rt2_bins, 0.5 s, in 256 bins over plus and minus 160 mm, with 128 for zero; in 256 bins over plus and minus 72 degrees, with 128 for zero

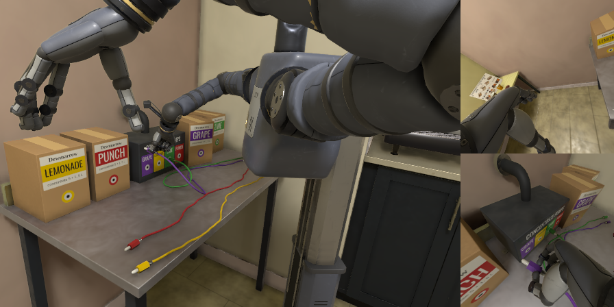R 442 -414 159, 48 10 -87, -19 -96 -21, 6, tips 18 32 107, 18 60 108, 6 46 62, -10 44 56, -22 43 51. L 385 314 441, 0 0 -100, -100 0 0, 96, tips 15 12 123, 21 -106 124, 4 -106 125, -13 -107 122, -28 -104 102. Base. Camera 237 682 523, -10 -95 -30, -99 8 8

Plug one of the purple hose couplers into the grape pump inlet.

0 117 106 106 131 129 111 255 128 128 128 128 128 128 128 128 128 128 128 128 128 128 128 128 128 128 128 128 128 0 128 128 128 128 128 128 128 128 128 128 128 128 128 128 128 128 128 128
